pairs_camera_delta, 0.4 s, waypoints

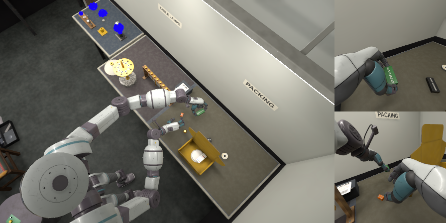R 80 66 1671, 33 -40 86, 94 5 -34, 42, tips 21 27 153, 29 89 155, 6 89 154. L 269 3 1688, 27 72 64, -89 44 -13, 43, tips 22 -14 152, 22 -100 148, 9 -56 79. Base. Camera 1711, -2 -35 -94

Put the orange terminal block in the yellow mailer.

R: position x=+47 y=-42 z=+122 rotation rx=+0.0 ry=+0.3 rz=+0.4 grip=-1 thumb thumb_x=+0 thumb_y=+0 thumb_z=+0 index index_x=+0 index_y=+0 index_z=+0 middle middle_x=+0 middle_y=+0 middle_z=+0 | L: position x=+0 y=+0 z=+0 grip=-16 thumb thumb_x=+0 thumb_y=-11 thumb_z=-1 index index_x=+1 index_y=+10 index_z=-1 middle middle_x=+0 middle_y=+0 middle_z=+0 | base forward=+0 left=+0 turn_left=+0.0
